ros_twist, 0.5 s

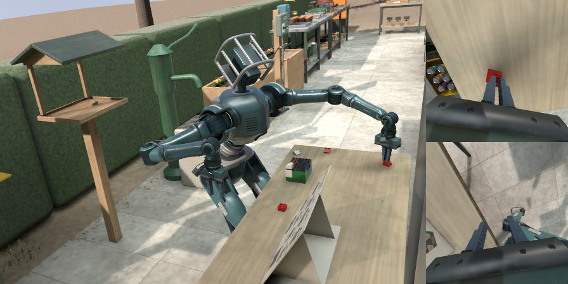R 235 -425 136, 1 0 -100, -99 -14 -1, 46. L 562 432 36, -1 0 -100, -99 11 1, 9. Base. Camera 1250 -1330 917, -69 62 -38, 70 71 -10

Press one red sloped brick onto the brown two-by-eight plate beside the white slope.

right_twist: {linear: {x: 0.000, y: 0.000, z: 0.000}, angular: {x: 0.00, y: 0.00, z: 0.00}}
right_gripper: {position: 0.046}
left_twist: {linear: {x: -0.033, y: -0.142, z: 0.139}, angular: {x: -0.02, y: 0.00, z: -1.00}}
left_gripper: {position: 0.000}
cmd_vel: {linear: {x: 0.000, y: 0.000}, angular: {z: 0.000}}
